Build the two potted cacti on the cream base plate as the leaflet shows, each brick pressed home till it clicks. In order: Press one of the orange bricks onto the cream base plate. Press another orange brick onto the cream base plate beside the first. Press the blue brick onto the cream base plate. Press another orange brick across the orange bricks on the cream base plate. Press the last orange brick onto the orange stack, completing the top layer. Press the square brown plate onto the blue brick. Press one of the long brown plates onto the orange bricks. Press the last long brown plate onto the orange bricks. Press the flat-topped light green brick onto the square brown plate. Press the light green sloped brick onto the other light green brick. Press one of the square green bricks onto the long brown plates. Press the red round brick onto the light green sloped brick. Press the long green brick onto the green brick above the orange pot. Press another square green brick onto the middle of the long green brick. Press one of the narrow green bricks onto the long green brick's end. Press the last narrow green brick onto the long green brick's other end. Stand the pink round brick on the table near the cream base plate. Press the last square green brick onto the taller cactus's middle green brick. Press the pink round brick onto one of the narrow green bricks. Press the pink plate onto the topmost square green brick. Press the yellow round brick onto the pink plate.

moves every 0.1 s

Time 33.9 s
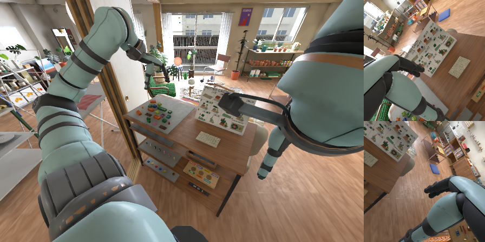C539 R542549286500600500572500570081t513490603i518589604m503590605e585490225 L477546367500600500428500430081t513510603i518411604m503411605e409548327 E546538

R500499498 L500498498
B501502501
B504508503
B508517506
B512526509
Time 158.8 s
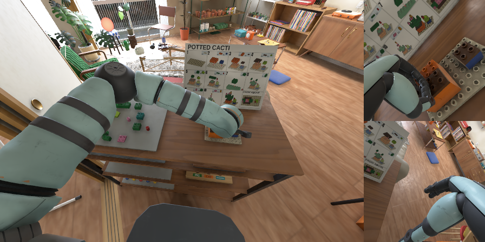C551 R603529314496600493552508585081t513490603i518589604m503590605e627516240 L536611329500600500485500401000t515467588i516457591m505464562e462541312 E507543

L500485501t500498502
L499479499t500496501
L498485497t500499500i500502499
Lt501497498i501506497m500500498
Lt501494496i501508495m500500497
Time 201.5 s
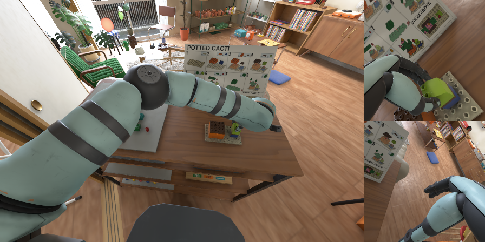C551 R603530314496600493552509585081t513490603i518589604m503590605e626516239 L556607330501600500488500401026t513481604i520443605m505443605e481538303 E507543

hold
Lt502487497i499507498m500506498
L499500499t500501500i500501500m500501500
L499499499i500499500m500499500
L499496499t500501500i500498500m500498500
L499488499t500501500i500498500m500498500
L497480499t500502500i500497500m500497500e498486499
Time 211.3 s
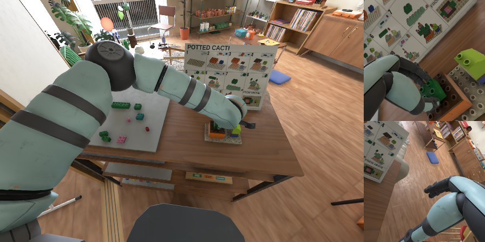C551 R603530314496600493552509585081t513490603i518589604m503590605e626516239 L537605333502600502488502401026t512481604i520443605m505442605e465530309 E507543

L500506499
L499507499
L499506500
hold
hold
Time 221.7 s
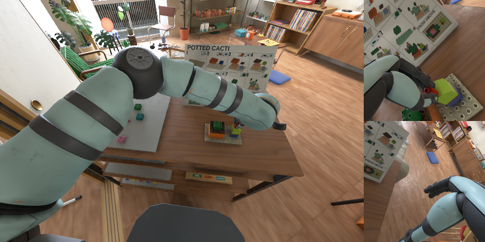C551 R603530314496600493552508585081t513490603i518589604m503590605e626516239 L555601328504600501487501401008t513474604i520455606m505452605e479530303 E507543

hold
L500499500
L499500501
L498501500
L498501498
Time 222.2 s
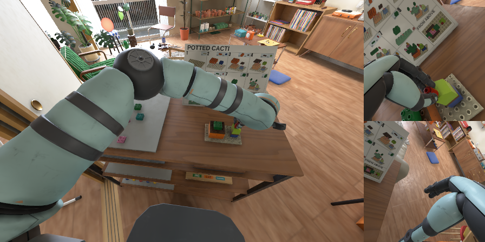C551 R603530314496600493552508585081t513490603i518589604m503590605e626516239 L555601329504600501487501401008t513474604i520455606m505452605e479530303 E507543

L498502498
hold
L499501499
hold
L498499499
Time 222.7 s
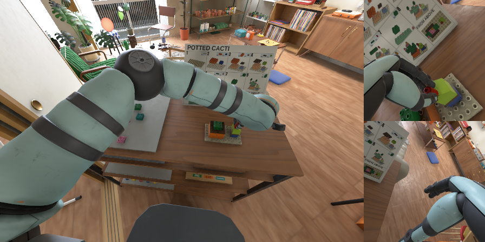C551 R603530314496600493552508585081t513490603i518589604m503590605e626516239 L555602328504600501487501401008t513473604i520454606m505452605e480531303 E507543

L498498499
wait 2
L499499499t500495499i499503499m500502499
Lt500499500i500501500m500501500
Lt500501500i500499500m500499500
L498496499t500502500i500498500m500498500
L498488499t500502500i500497500m500497500
L497480499t500502500i500497500m500497500
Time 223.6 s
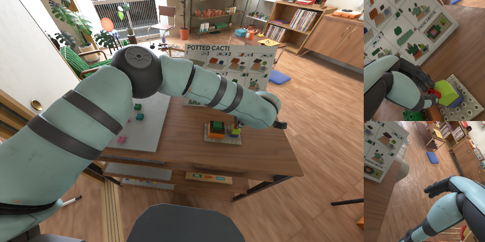C551 R603530314496600493552509585081t513490603i518589604m503590605e626516239 L555598328504600501487501401013t513476604i521452606m505449605e479530303 E507543

L488477502t500508500i500488500m500491500
L476479507t500513500i500484500m500486500
L462488512t500518500i500480499m500482500e469485510
L452497516500499501500i499484499m501485500e460490512
L447502517t500507500e456495512
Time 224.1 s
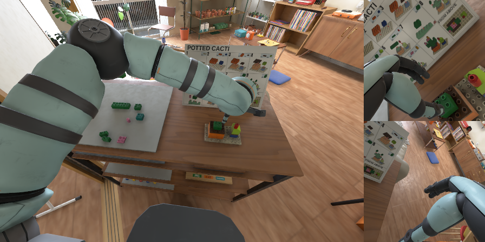C551 R603530314496600493552509585081t513490603i518589604m503590605e626516239 L537593335504600501487502401051t513494605i520430605m505430605e464522307 E507543

L447503517499499501500
L447504517
L447504517
L447504517
L446503517500499501500
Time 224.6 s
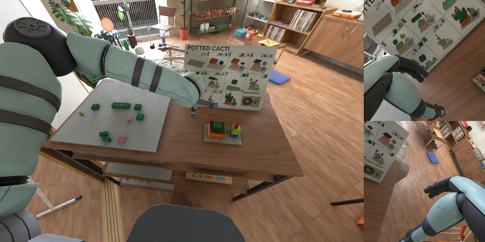C551 R603530314496600493552509585081t513490603i518589604m503590605e627516239 L508595344503600501488501401054t513494604i520427605m506427605e438522310 E507543

L447503517
L448503517
L448503517500499501500
L447503517
L447504517499499501500e465504487
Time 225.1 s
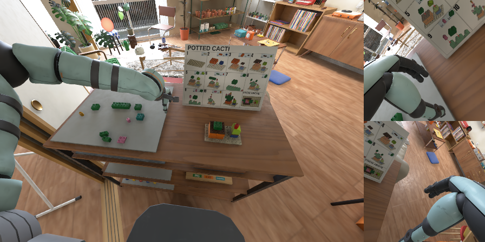C551 R603530314496600493552509585081t513490603i518589604m503590605e627516238 L479598354502600501489501401054t513494605i520427605m506427605e413525305 E507543

L448504517e469503485
L448503517e471503484
L448502517e473505484
L448503517500499501500
L448503517
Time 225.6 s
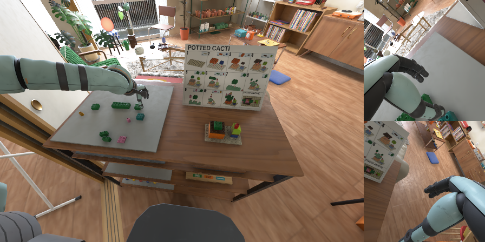C551 R603530314496600493552508585081t513490603i518589604m503590605e627516239 L450600364501600500490500400054t513494605i520427605m506427605e397527296 E507543

L448503517
L448503517
L449503517501499501500
L452503516
L458505513e498505498
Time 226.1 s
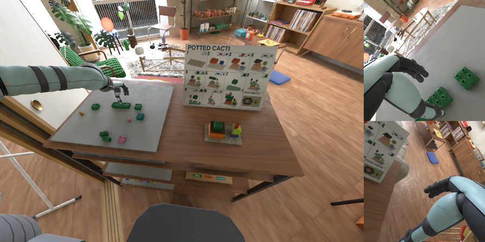C551 R603530314496600493552508585081t513490603i518589604m503590605e627516239 L423603374501600500491500400054t513494605i520427605m506427605e389530289 E507543

L466508510
L478512507500500501500
L488514504
L495508501
hold
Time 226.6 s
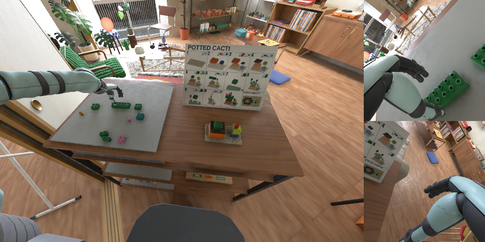C551 R603530314496600493552508585081t513490603i518589604m503590605e627516238 L414609377500600500491500400054t513494605i520427605m506427605e389534290 E507543

hold
hold
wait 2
L501499499
hold
L501498499
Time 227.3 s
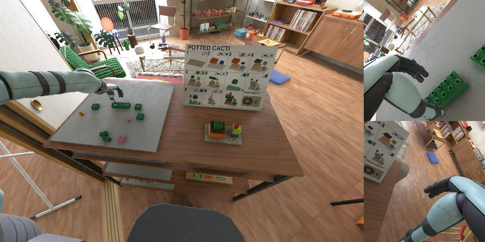C551 R603530314496600493552508585081t513490603i518589604m503590605e627516239 L414609377500600500491500400054t513494605i520427605m506427605e389534290 E507543

hold
hold
L500507499t500497500i500504500m500503500
L500515499t500494500i500506500m500505500
L500515498m500505500
L500511498t500495500i500505500m500505500
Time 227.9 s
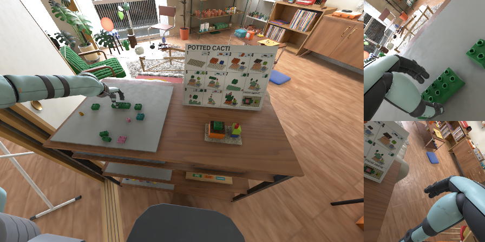C551 R603530314496600493552508585081t513490603i518589604m503590605e627516239 L414614377500600500491500400046t513490605i520432605m506431605e390536291 E507543

L500508499t500496500i500505500m500505500
L500504499t500496500m500505500
Lt500496500i500505500m500505500
L500499499t500496500i500504500m500505500
Lt500496500i500504500m500505500
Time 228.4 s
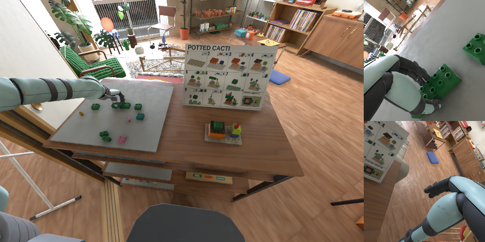C551 R603530314496600493552508585081t513490603i518589604m503590605e627516239 L414617377500600500491500400033t513485605i520439605m506439605e390538292 E507543

Lt500496500i500504500m500505500
Lt500496500i500504500m500505500
L500497498t500501500i500504500m500500499
L500488498t500491498i500502499m500504498
L501477499t501481495i499506498m499508497
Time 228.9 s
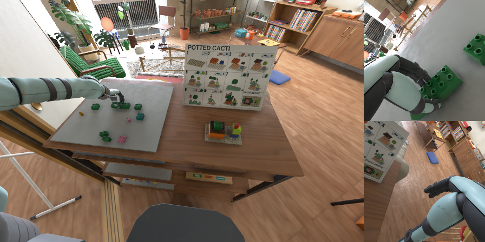C551 R603530314496600493552508585081t513490603i518589604m503590605e627516238 L414615377500600500491500400029t513484605i520442605m506442605e390537291 E507543

L503471498t502473492i499509497m499511496
L507468496t502476493
L519466492t502476493i499511498m500513496
L531468488e504481498
L542478484i499512497
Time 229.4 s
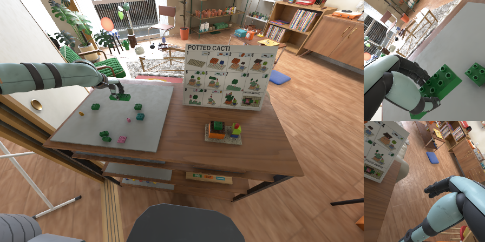C551 R603530314496600493552508585081t513490603i518589604m503590605e627516239 L422599374500600500491500400026t513481604i520442605m506442605e389528288 E507543

L550487481
L552493480500501500500
L552495480
L552496480
L552496480499501499500e524493517
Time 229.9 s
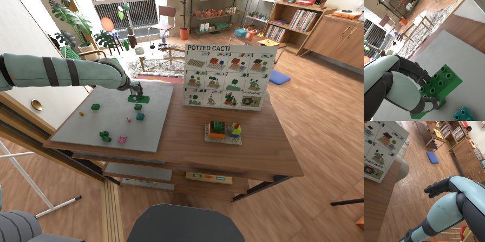C551 R603530314496600493552508585081t513490603i518589604m503590605e627516239 L450595364500600501490501400026t513481604i520443605m506442605e396525294 E507543

L552496480e528492518
L552495480500501500500
L551495480
L551496480
L551496480
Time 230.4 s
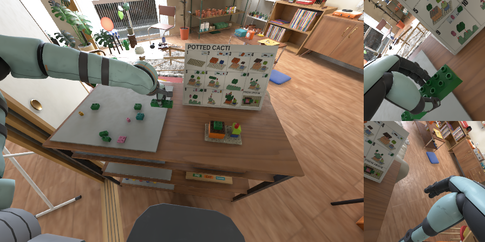C551 R603529314496600493552508585081t513490603i518589604m503590605e627516239 L479593353500600500489500401026t513481604i520443605m506442605e412520303 E507543

L551495481500501499500e543492513
L551496480e547493511
L551496480500501500500e546497509
L551495480e547499506
L551495480e548500503
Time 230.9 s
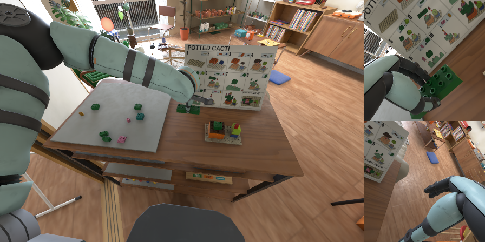C551 R603530314496600493552508585081t513490603i518589604m503590605e627516239 L508592343500600500488500401026t513481604i520443605m506443605e438517309 E507543

L550495481500501499500e548499499
L547496482e546500496
L542498483e540503495
L536501485e535507495
L524507490
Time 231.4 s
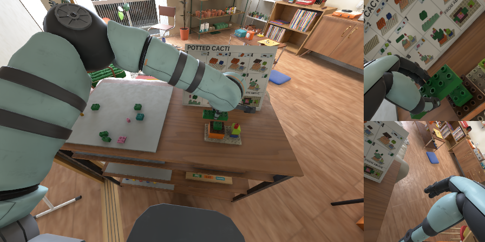C551 R603530314496600493552508585081t513490603i518589604m503590605e626516239 L534591334500600500487500401026t513481604i520443605m506443605e461518307 E507543

L513512494500501499500t503476492
L505511497
L500508498
L498506499501500500500
L499505499
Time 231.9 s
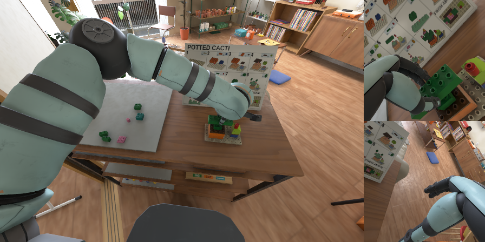C551 R603530314496600493552508585081t513490603i518589604m503590605e626516239 L538598332500600500487500401026t513481604i520442605m506443605e466522307 E507543

L499503499
L499501499
L499500499
L498500499
hold
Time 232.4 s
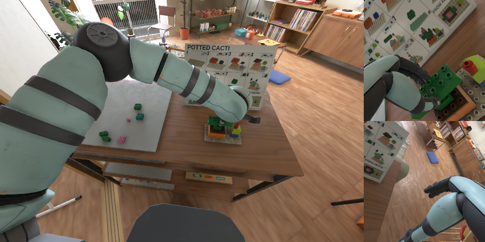C551 R603530314496600493552509585081t513490603i518589604m503590605e626516239 L537599332500600500487500401026t513481604i520442605m506443605e466523307 E507543

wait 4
L498498499
hold
hold
hold
L498500500501501499500
L497502500501502499500
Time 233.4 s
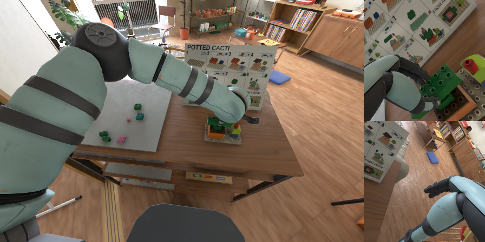C551 R603530314496600493552508585081t513490603i518589604m503590605e626516239 L537599333501600501486501401026t514481604i520442605m506443605e465523307 E507543

L498502499
L500502499
L499500500
L498499501
L497499500
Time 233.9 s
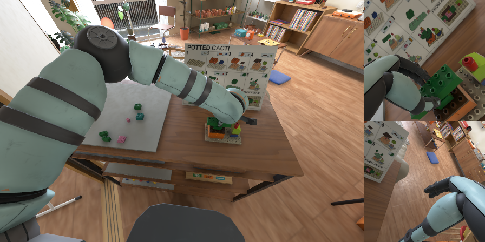C551 R603530314496600493552508585081t513490603i518589604m503590605e626516239 L537600333501600501485501401026t514481604i520442605m506443605e465524308 E507543

L497499498
hold
L499499498
L500503498
L500506499
